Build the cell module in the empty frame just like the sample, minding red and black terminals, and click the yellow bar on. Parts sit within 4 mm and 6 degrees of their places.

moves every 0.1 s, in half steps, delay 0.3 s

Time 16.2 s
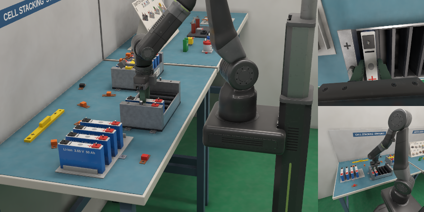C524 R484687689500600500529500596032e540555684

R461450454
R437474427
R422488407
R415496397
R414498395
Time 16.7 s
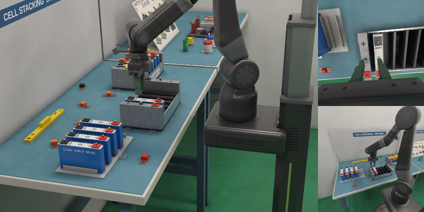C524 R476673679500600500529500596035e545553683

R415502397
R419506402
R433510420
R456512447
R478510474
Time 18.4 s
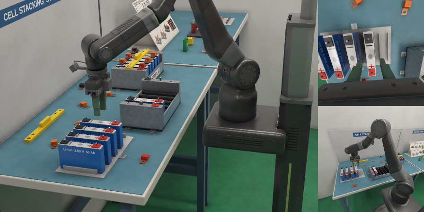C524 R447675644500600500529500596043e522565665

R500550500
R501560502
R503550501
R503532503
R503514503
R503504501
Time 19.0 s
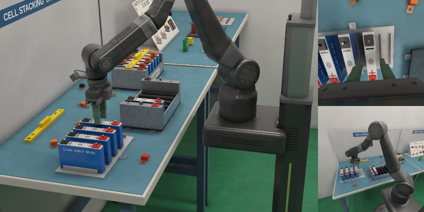C524 R447687644500600500529500596043e516570662

hold
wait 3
R501498502500500500460
R501498502500500500460
R503498501500500500460
hold
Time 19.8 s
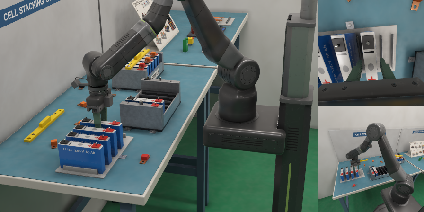C524 R447690644500600500529500596043e515571661

hold
R503498501500500500474
hold
hold
R503490501
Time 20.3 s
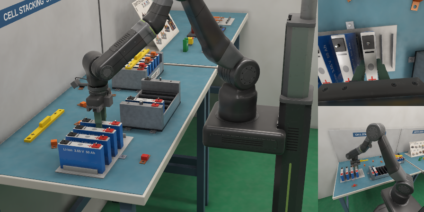C524 R447690644500600500529500596027e515571661

R501474502
R501442502
R503404501
R507388506499496503500
R509398511499488503500
R520422526500470500500
R533446547500444500500
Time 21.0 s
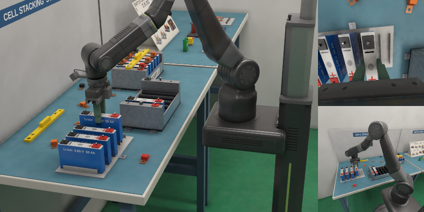C524 R447680644501600500529500596027e520567664

R543462560500424500500
R545472559500414500500
R543478556500410500500
R541482552500408500500
R539484551500408500500
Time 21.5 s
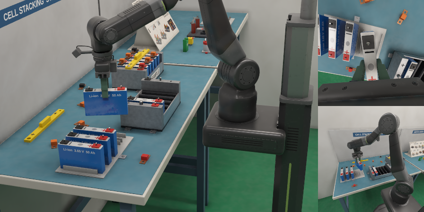C524 R455661655500600500482500598027e535557674

R536486550500408500500
R535486548500410500500
R537488547501410502500
R537488547501410502500
R535488548500408500500
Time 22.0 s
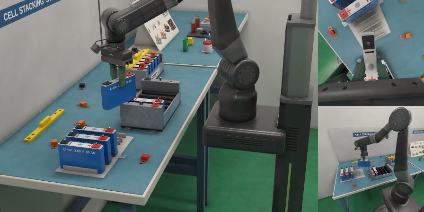C524 R464658668501600500414501551027e545553681

R535488548500408500500
R536490550500410500500
R539490551500410500500
R540492553500408500500
R543494556500410500500
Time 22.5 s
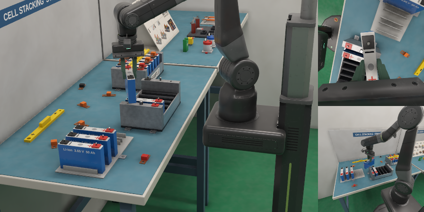C524 R474657681500600500405500469027e554551686

R544498557500416500500
R539504551500432500500
R528510536500454500500
R515508520500476500500
R506502508
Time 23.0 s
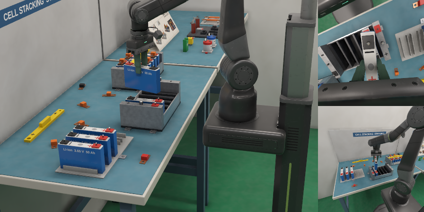C524 R484657695500600500457500410027e563550690

hold
R502494499
hold
hold
hold
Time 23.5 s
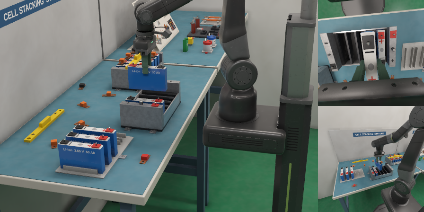C524 R487659699500600500471500404027e564550690

R501496497
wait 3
R501510502
R500532500500498500500
R502558499
R502572499
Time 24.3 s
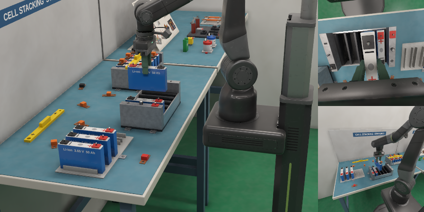C524 R487660699500600500471500404027e563550690

R503568501
R503554501
R502550499
R502554499
R502544499
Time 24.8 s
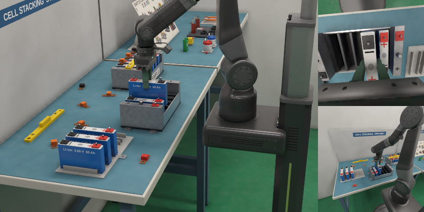C524 R487676699500600500472500404027e551551689

R503528501500500500500
R503510501
hold
hold
R502504499500500500510
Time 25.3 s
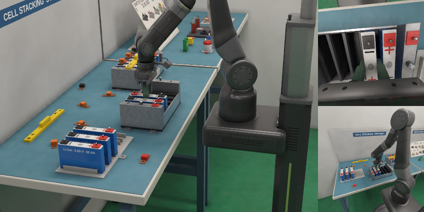C524 R487689699500600500471500404027e539555688

R502504499500500500505
hold
hold
R502492499
R502474499
R502452499
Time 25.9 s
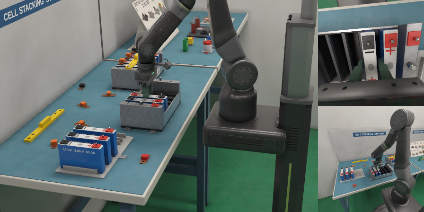C524 R487690699500600500472500404037e538555688

R499432498
R490432481500500500511
R472452455
R454472428
R439484406
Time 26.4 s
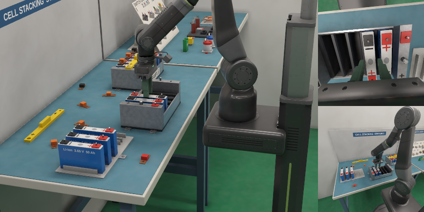C524 R487678698500600500472500404032e550552688

R432492394500500500500
R431496392
R431498392
R431500392
R430500391
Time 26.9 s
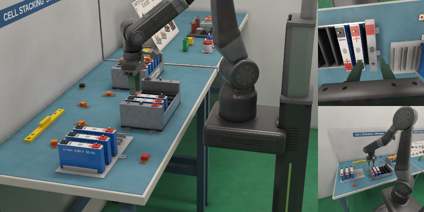C524 R472673676500600501472501404043e541555680

R430502391
R434504395
R437506403
R449506420
R467510447
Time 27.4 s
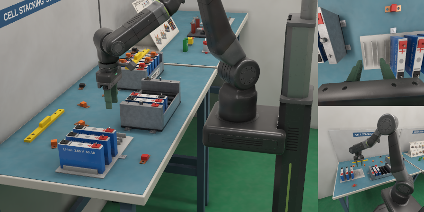C524 R453673646500600501472501404043e526563665

R485510476
R495504493
hold
R503498501
hold
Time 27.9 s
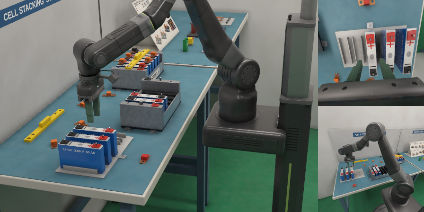C524 R443675631500600501472501404043e518570658

hold
hold
R503498503
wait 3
R503512501
R502530499
R500550500
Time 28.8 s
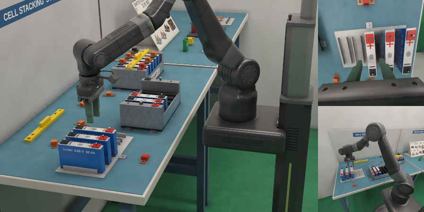C524 R443675631500600500472500404043e519570658

R500558500
R503550501
R503534503
R503516503
hold
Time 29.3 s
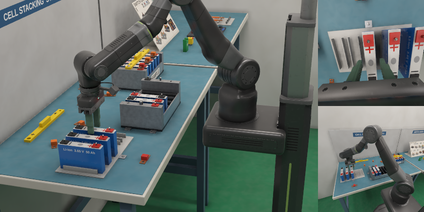C524 R443688630500600500472500404043e514574655

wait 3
R503498501500500500460
R503498501500500500460
R503498501500500500460
hold
R501498502500500500472
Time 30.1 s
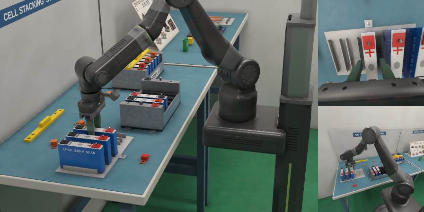C524 R443690631500600500472500404043e513575654

hold
R501490502
R501476502
R501446502
R503412501
R505398502
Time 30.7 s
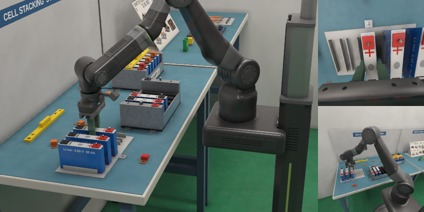C524 R443689631501600501472501404027e513575655

R507412506
R517438525
R531460554
R549468581
R561468598
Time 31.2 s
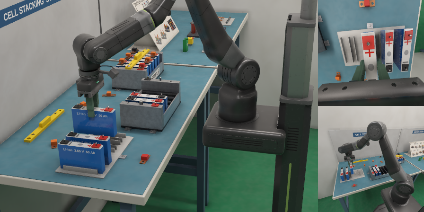C524 R444669633500600500472501404027e522567660

R565468603
R566472605
R564474605
R565474607
R567474606
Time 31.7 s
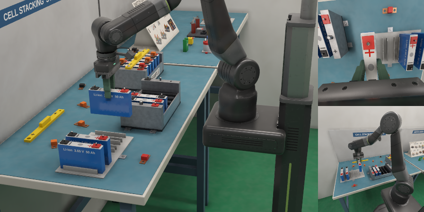C524 R459662658500600500472500404027e537556675

R567476606
R567478606
R565482607
R563488604
R561496598
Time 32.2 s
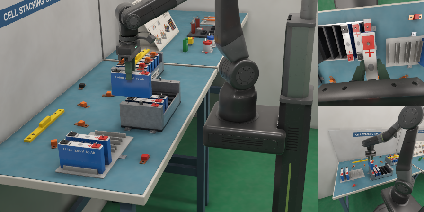C524 R476657686500600500472500404027e556551687

R549504579
R530510550
R512510523
R505504507500500500500
hold
